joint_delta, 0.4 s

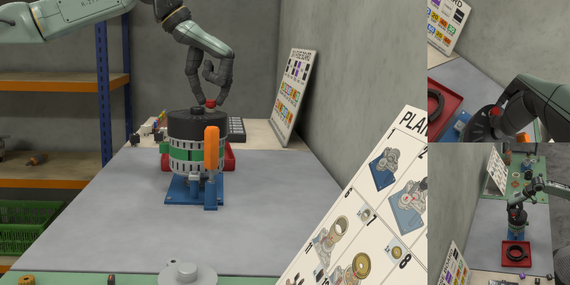R joints 16 13 98 -8 -74 12, 640 -170 201, 0 0 -100, 88 -48 0, 9, tips 20 37 148, 21 75 150, 8 54 75, -13 51 67. Torso joints 817. Base. Camera 237 -950 323, 45 86 -25, 89 -46 2

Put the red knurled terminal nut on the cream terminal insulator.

R488501496467495553491t500511498i502488496m500500501r500500501 B500500500
